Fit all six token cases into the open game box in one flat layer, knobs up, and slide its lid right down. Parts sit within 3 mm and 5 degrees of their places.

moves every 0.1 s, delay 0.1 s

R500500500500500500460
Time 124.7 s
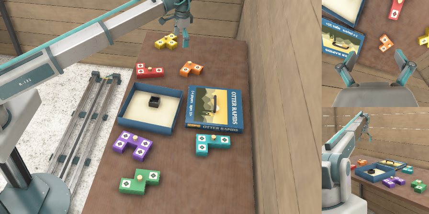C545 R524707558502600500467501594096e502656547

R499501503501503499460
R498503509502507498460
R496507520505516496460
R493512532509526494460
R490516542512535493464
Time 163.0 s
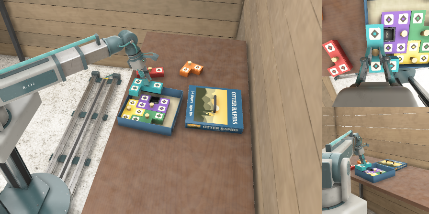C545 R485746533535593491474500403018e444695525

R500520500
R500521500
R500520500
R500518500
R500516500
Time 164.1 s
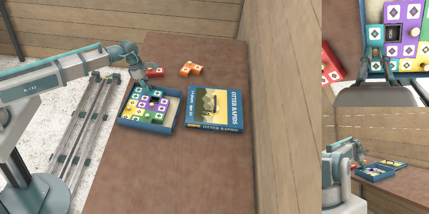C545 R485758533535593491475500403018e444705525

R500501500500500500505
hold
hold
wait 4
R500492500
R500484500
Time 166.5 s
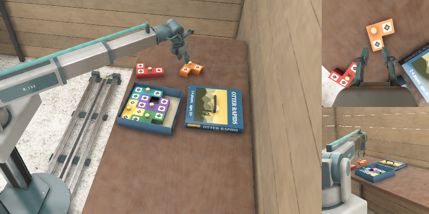C545 R532746577524593529577500436036e494693548

R518512519501484500500
R508508510
R503504503500496500500
hold
hold
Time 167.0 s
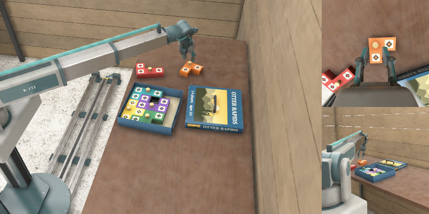C545 R538749584518592534588500452036e506697553

hold
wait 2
R501507503
R503514505
R505522508
R506525509
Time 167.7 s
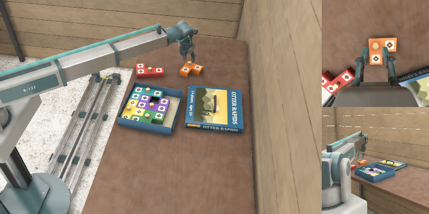C545 R538752585518592533588500452036e506699553

R505521508
R503515506
R501508503
hold
R500501500
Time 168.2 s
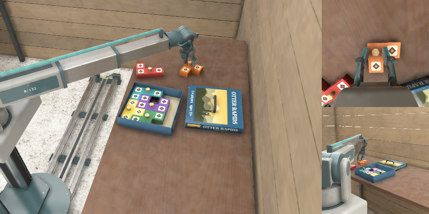C545 R540759588518592533588500452036e507706556

R500500500500500500463
hold
hold
hold
hold
hold
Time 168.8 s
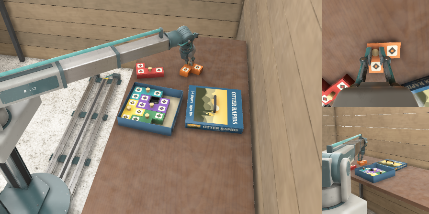C545 R540759588518592533588500452018e507706556

hold
hold
R500492499500502500500
R500482498500504500500
R497466491500513500500
R494454480500523500500
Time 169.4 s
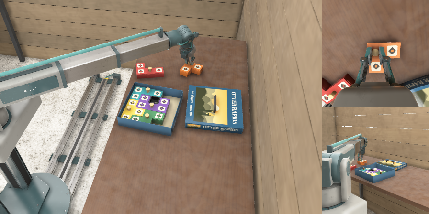C545 R540756587519592533586500449018e507702556

R487453463500532500500
R482460448500536500500
R478475436500537500500
R476486430500538500500
R475494428500538500500
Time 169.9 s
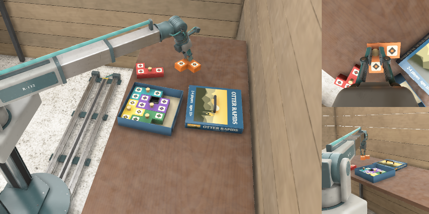C545 R535740572530593523559501419018e496690547

R475498427499538500500
R475500427499538500500
R475502429499538500500
R476504434500535500500
R479507442500531500500
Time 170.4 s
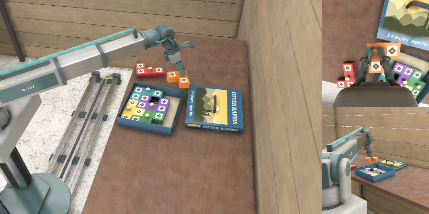C545 R525739541538593504508500400018e481689529

R485510458500523500500
R491511473499516500500
R495508488499509500500
hold
R499501499
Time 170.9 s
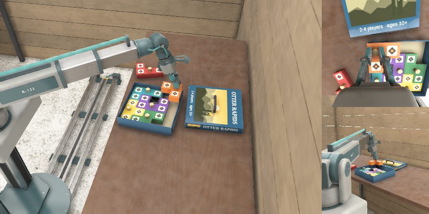C545 R520743524537592491476500403018e476692519

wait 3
R500499500
hold
hold
R500503500
R501506500501499501500
R501512500
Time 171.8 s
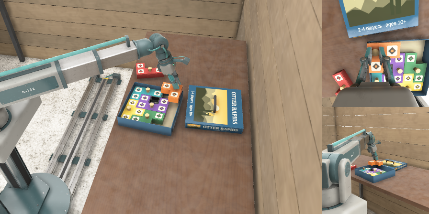C545 R519744524537592491475500403018e476693519

R501516500
R500519500
R500520500
R499520500
R499520500
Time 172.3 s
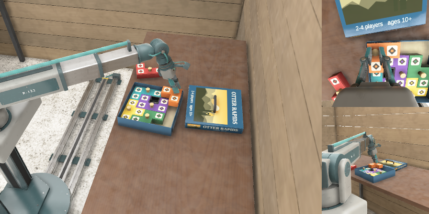C545 R520750524536593491475501403018e476698519

R500519500
R500516500
R500511500
R500507500
R500504500
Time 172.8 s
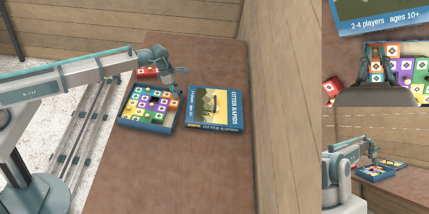C545 R520758524536593491475501403018e476705519

hold
hold
R500500500500500500510
R500500500500500500505
hold
hold
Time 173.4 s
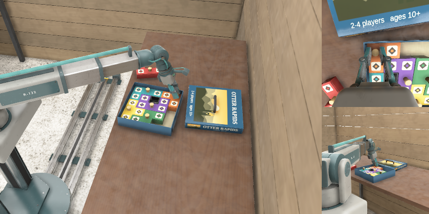C545 R520758524536593491475500403026e476705519

hold
hold
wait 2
R500494500
R500487500
R499475502500499500500
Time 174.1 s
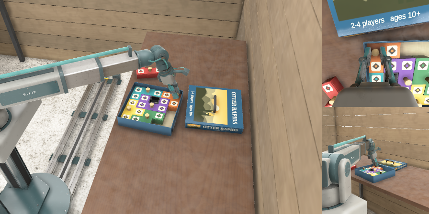C545 R520757524536593491475500403023e476703519

R496467505500497500500
R487466518500494501500
R477472531500492501513
R468483544500491501500
R464492550500491501500
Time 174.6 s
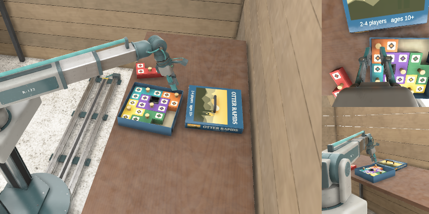C545 R516746528536593493481500402023e473694522

R462498553500490501500
R461500553500490502500
R461500553501490502500
R461500553501490502500
R462502553501490501500
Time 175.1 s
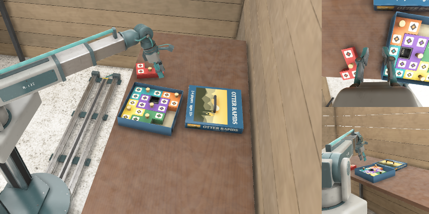C545 R498744551535594499496500400036e456692540

R463504552500490501500
R468507548500491501500
R474510541500492501500
R484512529
R492512517500496501500
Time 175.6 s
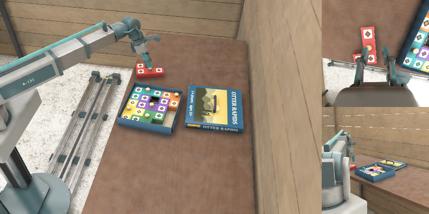C545 R484746571534594503509500400036e445695554

R498509507
hold
hold
R500500500
hold
hold
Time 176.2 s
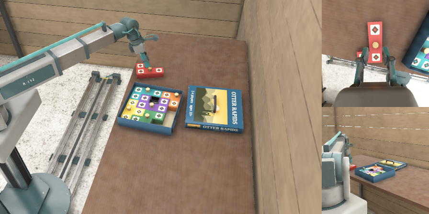C545 R483749574533594504511500401036e445697556

hold
R502507500
R505514500
R508522500
R509525501
R508522501
R506515500
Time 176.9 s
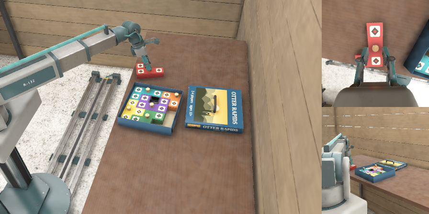C545 R485755574533594504511500401036e447702556

R503508500
hold
hold
R500500500500500500464
hold
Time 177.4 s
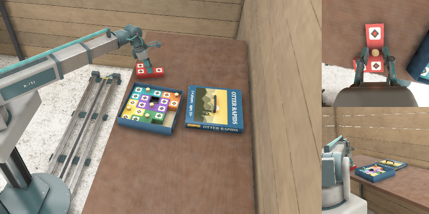C545 R486759574533594504511500401036e448705556

hold
hold
hold
hold
hold
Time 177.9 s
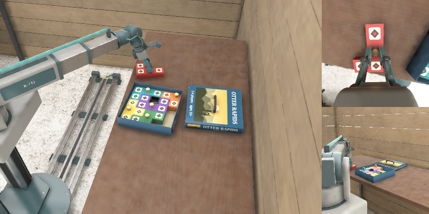C545 R486759574533594504511500401018e448705556

hold
R500493500
R500485499500499500500
R501470494500493500500
R503459487500487500500
R507455472500481500500
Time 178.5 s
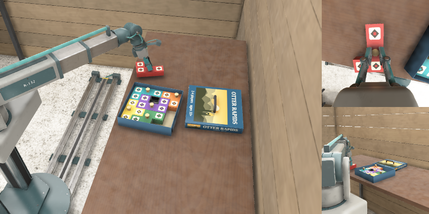C545 R486755574533594504513500401018e448702555

R511460458500478500500
R514471446500477500500
R516481439500477500500
R516490436500477500500
R517496435500477500500
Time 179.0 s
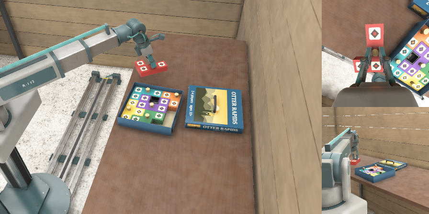C545 R492740554529594515545500411018e455688530

R517499435500476499500
R517500435500476499500
R517500435500477500500
R517499435499477500500
R517500435499477500500
